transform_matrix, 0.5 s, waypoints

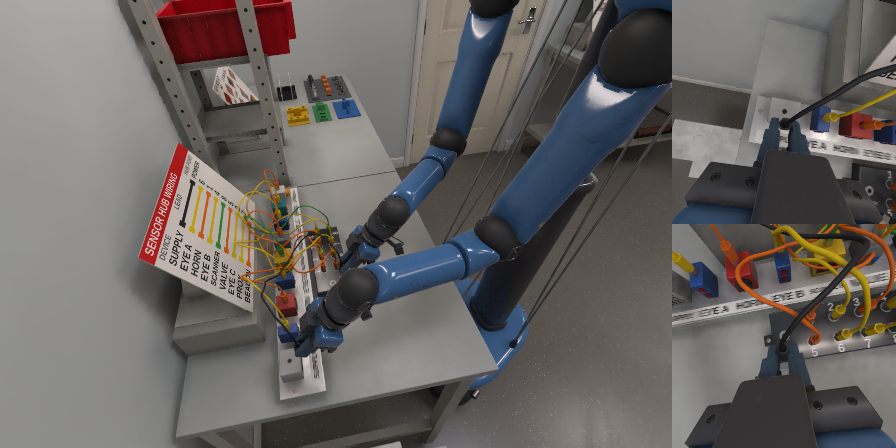R 533 102 93, 57 0 -82, 0 -100 0, 16. L 667 323 135, 57 0 -82, 1 -100 0, 16. Base. Camera 598 640 814, -7 -70 -71, -98 17 -7
right matrix: 0.821 0.000 0.571 0.533 0.002 -1.000 -0.003 0.102 0.571 0.004 -0.821 0.093; gripper: 0.016
left matrix: 0.822 0.010 0.569 0.667 0.010 -1.000 0.004 0.323 0.569 0.002 -0.822 0.135; gripper: 0.016
base: 0.000 0.000 0.000

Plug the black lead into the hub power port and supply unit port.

right matrix: 0.821 0.002 0.571 0.556 0.004 -1.000 -0.002 0.101 0.571 0.004 -0.821 0.073; gripper: 0.000
left matrix: 0.821 0.009 0.571 0.690 0.007 -1.000 0.005 0.323 0.571 0.000 -0.821 0.116; gripper: 0.000
